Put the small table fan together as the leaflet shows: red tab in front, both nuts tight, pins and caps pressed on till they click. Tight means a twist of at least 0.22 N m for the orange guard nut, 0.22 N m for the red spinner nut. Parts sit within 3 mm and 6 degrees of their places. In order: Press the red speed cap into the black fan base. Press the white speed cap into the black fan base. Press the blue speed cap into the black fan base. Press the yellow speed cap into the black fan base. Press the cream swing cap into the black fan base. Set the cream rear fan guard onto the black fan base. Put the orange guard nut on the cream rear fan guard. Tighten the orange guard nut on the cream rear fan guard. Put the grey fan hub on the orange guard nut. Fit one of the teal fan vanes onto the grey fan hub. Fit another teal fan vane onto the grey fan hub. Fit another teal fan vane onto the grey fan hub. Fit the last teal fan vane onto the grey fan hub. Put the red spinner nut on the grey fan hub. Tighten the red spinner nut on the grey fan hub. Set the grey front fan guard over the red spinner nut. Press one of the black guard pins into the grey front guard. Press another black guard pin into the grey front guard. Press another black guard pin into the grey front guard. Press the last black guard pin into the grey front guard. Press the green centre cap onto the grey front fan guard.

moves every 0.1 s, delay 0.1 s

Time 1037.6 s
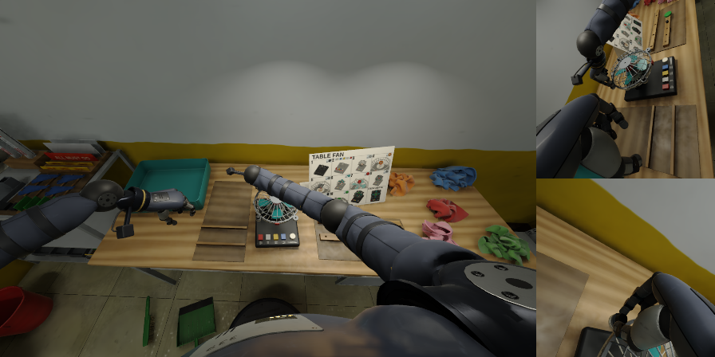C551 R487673383499600499524501597002t516534624i516559625m507545563r490543556l478542551e545611311 L428635322500600500416500445026t515481625i515425625m506457574r490460566l478461559e363571247

R501512500
R501514499
R501515499t501519494
R502515499
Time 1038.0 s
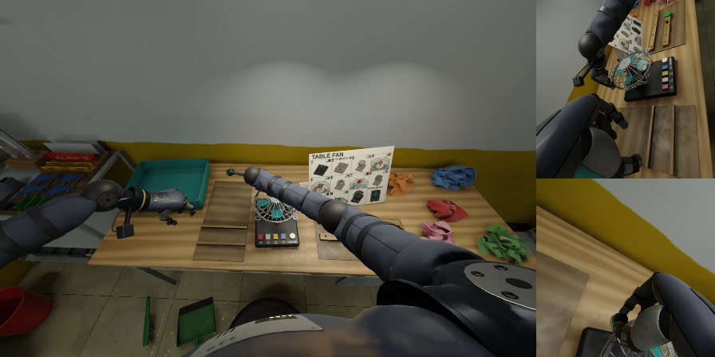C551 R487674384499600500524501597002t516534624i516558625m507545563r490543556l478542551e544612311 L428635322500600501416500445026t515481625i515425625m506457574r490460566l478461559e363571248

R502515499
hold
R502515499
hold
R502513499t501514495i502487495
R502507499t501505499i501495499
R502500499t500499500i500501500
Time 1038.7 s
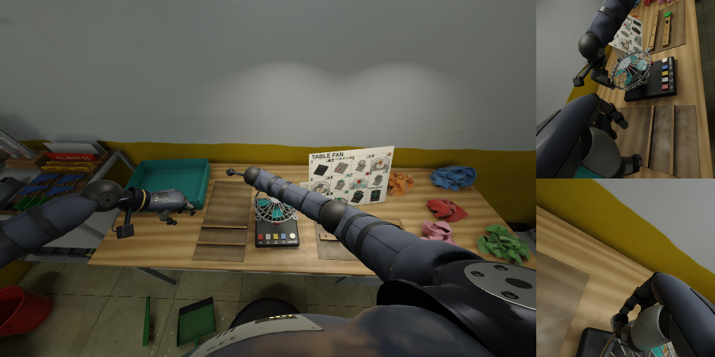C551 R487673384499600499524501597003t516533624i516558625m507545563r490543556l478542551e545612311 L428635322500600500416500445026t515481625i515425625m506457574r490460566l478461559e363571247

R502499499t500498500i500502500
R501499499t500497500i500503500
R501495499t499496500i499504500
R501489499t498490500i499509500m500500502r500498504l500498504
